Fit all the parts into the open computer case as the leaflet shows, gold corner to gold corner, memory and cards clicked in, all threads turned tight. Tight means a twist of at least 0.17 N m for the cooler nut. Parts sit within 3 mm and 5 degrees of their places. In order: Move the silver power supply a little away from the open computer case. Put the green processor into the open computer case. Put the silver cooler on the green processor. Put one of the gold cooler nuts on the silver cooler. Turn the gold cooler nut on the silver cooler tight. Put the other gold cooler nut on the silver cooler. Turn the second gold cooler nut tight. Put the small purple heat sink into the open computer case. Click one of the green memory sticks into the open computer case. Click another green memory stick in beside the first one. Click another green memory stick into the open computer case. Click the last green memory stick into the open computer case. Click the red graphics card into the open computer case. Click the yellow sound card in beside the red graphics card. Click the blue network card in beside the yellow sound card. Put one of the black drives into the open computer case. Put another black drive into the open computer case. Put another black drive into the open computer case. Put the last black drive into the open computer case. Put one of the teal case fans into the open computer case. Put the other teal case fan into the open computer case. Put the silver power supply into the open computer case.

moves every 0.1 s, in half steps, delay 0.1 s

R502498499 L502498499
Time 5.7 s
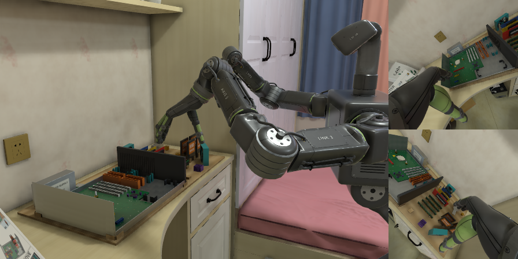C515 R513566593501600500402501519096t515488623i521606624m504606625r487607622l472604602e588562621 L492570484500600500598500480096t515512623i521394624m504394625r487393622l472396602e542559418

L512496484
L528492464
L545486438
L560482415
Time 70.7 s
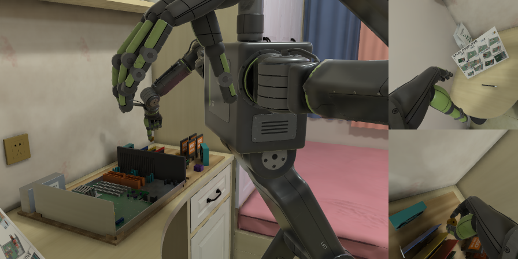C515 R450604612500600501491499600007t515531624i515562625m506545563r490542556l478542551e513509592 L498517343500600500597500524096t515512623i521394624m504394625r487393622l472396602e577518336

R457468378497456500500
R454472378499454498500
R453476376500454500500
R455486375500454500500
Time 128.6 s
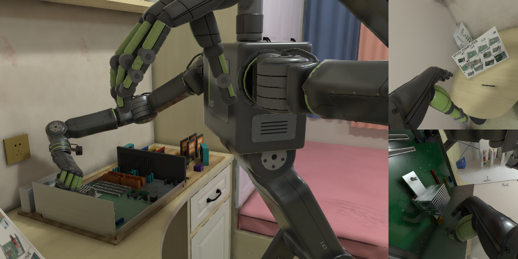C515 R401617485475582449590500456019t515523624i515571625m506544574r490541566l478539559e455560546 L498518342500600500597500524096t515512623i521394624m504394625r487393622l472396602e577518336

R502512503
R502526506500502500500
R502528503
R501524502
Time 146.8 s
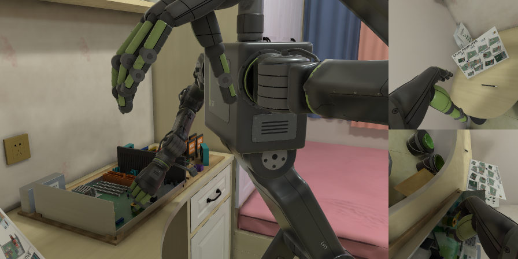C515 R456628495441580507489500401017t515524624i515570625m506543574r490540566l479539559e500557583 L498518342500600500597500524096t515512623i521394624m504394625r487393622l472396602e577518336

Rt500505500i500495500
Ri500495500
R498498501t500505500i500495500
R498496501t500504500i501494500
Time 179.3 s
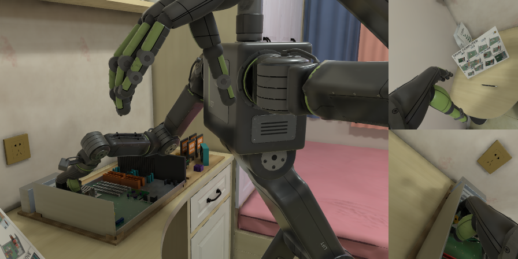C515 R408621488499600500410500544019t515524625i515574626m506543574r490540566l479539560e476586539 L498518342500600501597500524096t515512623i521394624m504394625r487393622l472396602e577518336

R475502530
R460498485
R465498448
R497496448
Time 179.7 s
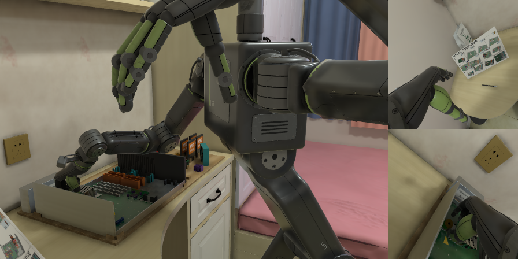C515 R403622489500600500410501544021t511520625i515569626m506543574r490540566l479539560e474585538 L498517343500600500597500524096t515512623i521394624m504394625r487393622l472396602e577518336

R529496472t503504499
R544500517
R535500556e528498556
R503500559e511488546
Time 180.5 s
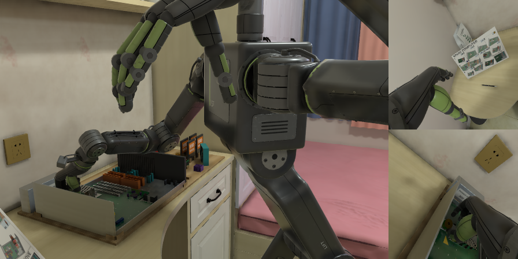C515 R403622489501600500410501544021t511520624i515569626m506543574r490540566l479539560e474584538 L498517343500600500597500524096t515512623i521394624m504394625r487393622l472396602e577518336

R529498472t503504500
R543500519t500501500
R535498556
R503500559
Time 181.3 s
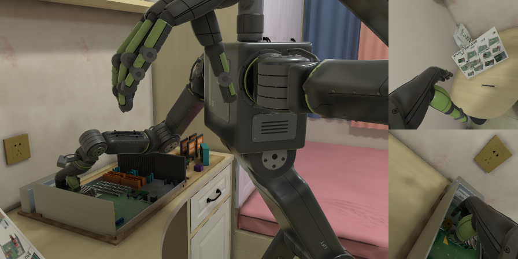C515 R403622489500600500410501544021t511520624i515569626m506543574r490540566l479539560e474585538 L498517343500600500597500524096t515512623i521394624m504394625r487393622l472396602e577518336

R528498470t503505500
R543500519t501501500
R535498556
R503498559
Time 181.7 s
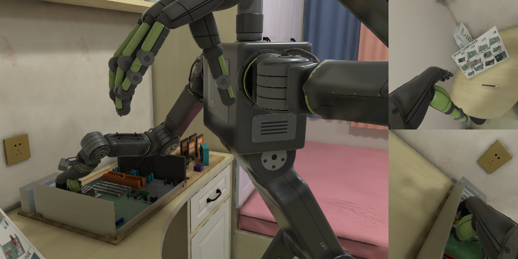C515 R407622485499600499410500543018t515525624i517573626m506543574r490540566l479539560e475586535 L498518342500600501597500524096t515512623i521394624m504394625r487393622l472396602e578518336

R477500541
R462498488
R465498448
R488498457
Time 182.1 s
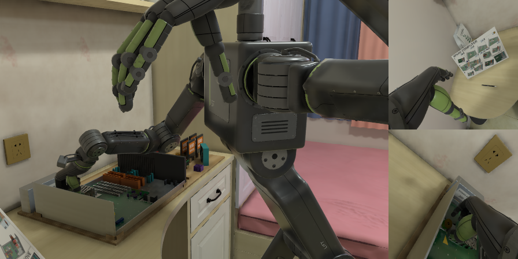C515 R403622489501600500410501544021t510520624i515569626m506543574r490540566l479539560e474585538 L498517343500600500597500524096t515512623i521394624m504394625r487393622l472396602e577518336

R513498488501496502500t504505500
R524500513500468500500t501502500e514492554
R517500524498440501500e516474587
R511500522497426500500
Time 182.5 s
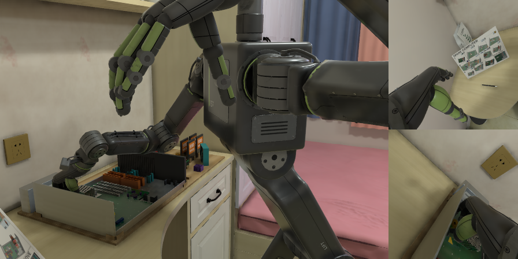C515 R404622487500600500404500529017t516525624i515569626m506543574r490540566l479539560e474584538 L498518342500600501597500524096t515512623i521394624m504394625r487393622l472396602e577518336

R504496509497428500500
R501496502500456500500
hold
hold
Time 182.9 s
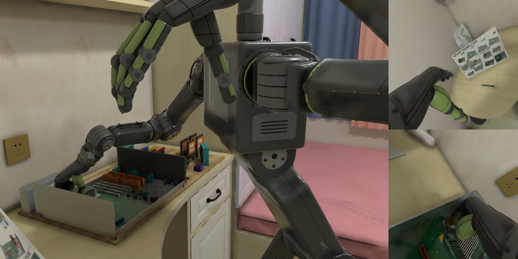C515 R405622488500600500401500488017t515525624i515569626m506543574r490540566l479539560e476578553 L498518342500600500597500524096t515512623i521394624m504394625r487393622l472396602e578518336

hold
Rt500505500i500494500
hold
Ri500494500
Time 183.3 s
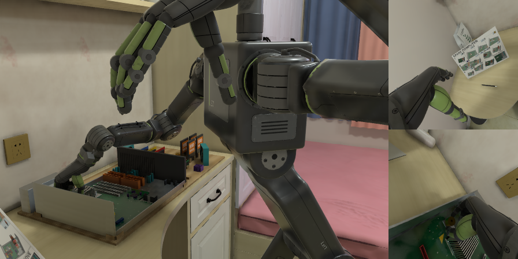C515 R405622488500600500401500489013t516527624i515567626m506543574r490540566l479539560e476578553 L498518342500600500597500524096t515512623i521394624m504394625r487393622l472396602e578518336

Rt500504500i500498499
Rt500507498i501489497
Rt502523492i504475490m500500497r500500498l500500498
Rt504536483i507462481r500500497
Rt505538481i508460479m500500497l501500497
R501498502498502501500t506538481m500500497r500500497
R500498500498520501500m500500497r500500497l501501498
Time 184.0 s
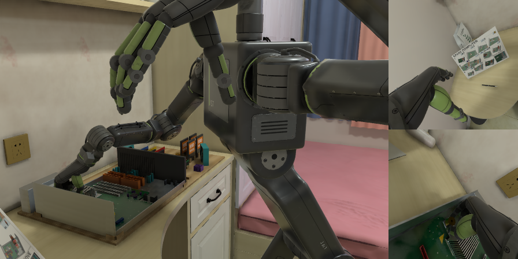C515 R405622488500600500401500489007t514531624i516563625m506544571r490540563l479539557e476578553 L498518342500600500597500524096t515512623i521394624m504394625r487393622l472396602e578518336

R502500499499542498500m500500497l500500498
R500500500499552498500m500500497r500500497l500500498
R500500500500554500500
R501500502502556499500t513537481i507461478m500500497r500501497l500501498
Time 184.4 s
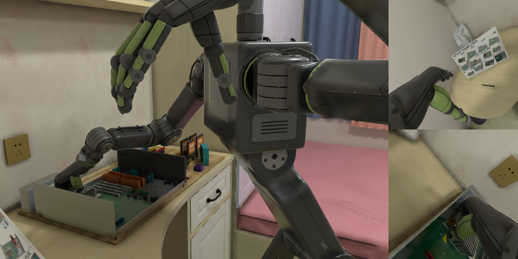C515 R405622488500600498402500519007t508532623i517563625m506544567r490540560l479540554e476583543 L498518342500600500597500524096t515512623i521394624m504394625r487393622l472396602e578518336

R501500504502556499500
R501500504502556499500t517537481i507461479m500500497r500501498l500501498e486512446
R502498499500554500500
R502498499500552500500
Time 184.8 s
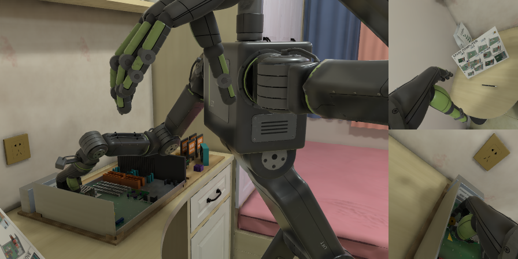C515 R405622488500600499416500554006t508532623i516563625m507544565r490541558l478541553e474586534 L498518342500600500597500524096t515512623i521394624m504394625r487393622l472396602e577518336

R502498499500548500500t516537481m500501499r500501499l500501499
R502498499502530499500
Rt518537481i507462480r500501499
hold
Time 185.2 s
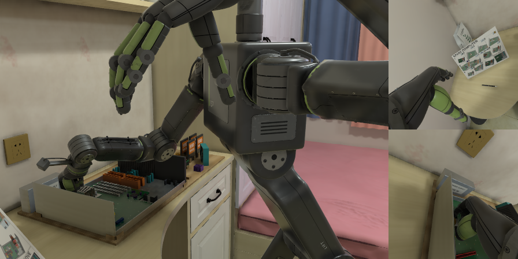C515 R405622488499600500437500578006t507533623i516563625m507544563r490541557l478542551e472587524 L498518342500600500597500524096t515512623i521394624m504394625r487393622l472396602e577518336

Rt520537481r499502499
Rt516529488i504470487r500501500
Rt506510498i501489497
Rt499499500i499501500r500499500
Rt499497500i499503500r500499500
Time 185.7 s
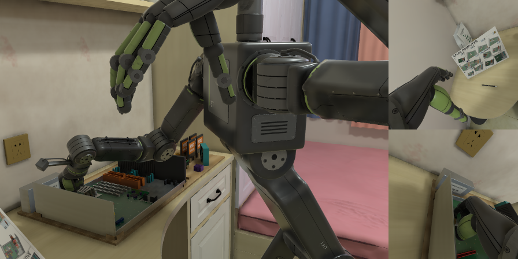C515 R405622488499600500438499578007t507532623i517563626m507545563r490543556l478542551e472587524 L498518342500600500597500524096t515512623i521394624m504394625r487393622l472396602e577518336

Rt500495500i499505500
Rt505490501i500507500m500499505r500499504l501498502
Rt506492501i499508499m500498507l500499503
Rt506495501i499504500m500499509r500499507l501498506
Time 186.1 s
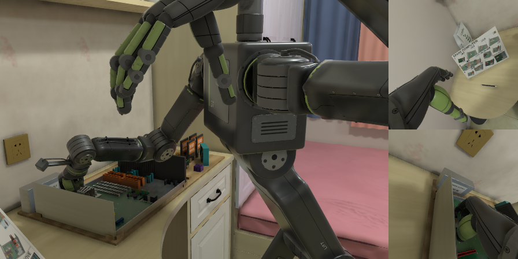C515 R405622488500600500438500578017t509525623i516570626m507544565r490541558l478541552e472587524 L498518342500600500597500524096t515512623i521394624m504394625r487393622l472396602e577518336

R500498503498492501500t504499501i499499500l500500504
R500500503498460501500m500501504r500499504l500500502
R502500503499426498500r500500502l500500502
R502498503500410500500t501500500r500500502e513478597
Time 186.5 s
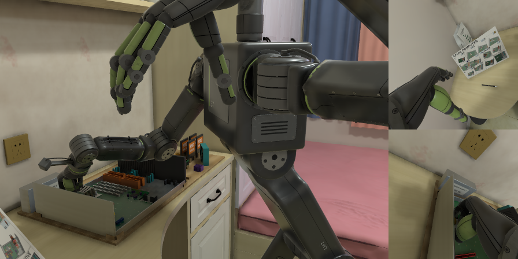C515 R405622488500600500423500564020t514522625i515571626m507543573r490540564l478540557e474587532 L498518342500600500597500524096t515512623i521394624m504394625r487393622l472396602e577518336

R502498503498406501500m500500501
R502496503497406500500l500500501
R501496502498412501500
R500496500498446501500
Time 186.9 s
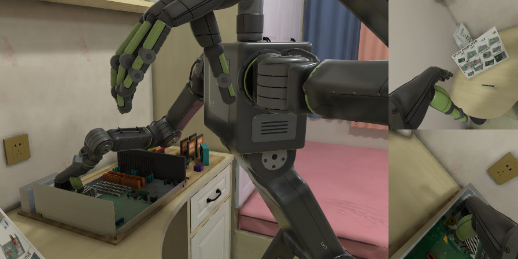C515 R405622488501600500400501507020t515522625i515571626m507544574r490540566l478540558e476581548 L498518343500600500597500524096t515512623i521394624m504394625r487393622l472396602e577518336

hold
Rl501499501
R500498503498500501500
hold
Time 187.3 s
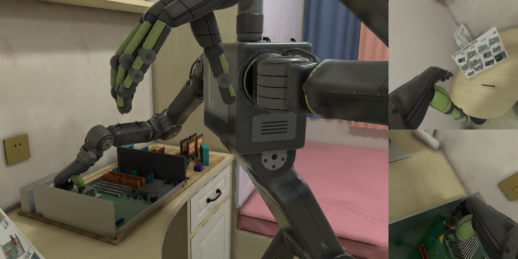C515 R405622488500600499401500483020t515522625i515571626m507543574r490540566l478539559e476577553 L498518342500600500597500524096t515512623i521394624m504394625r487393622l472396602e578518336

hold
R501500502t501505500i500495500
hold
Rt500505500i499495500
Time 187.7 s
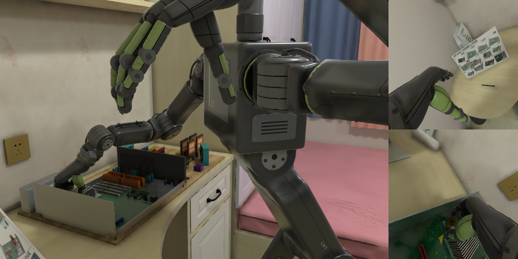C515 R405622488500600499401500483017t515525625i515569626m507543574r490540566l479539560e476577554 L498518342500600500597500524096t515512623i521394624m504394625r487393622l472396602e577518336

R501498502t500505500i500494500
Ri500494500
Rt500505500i501494500
Rt500508498i501491497
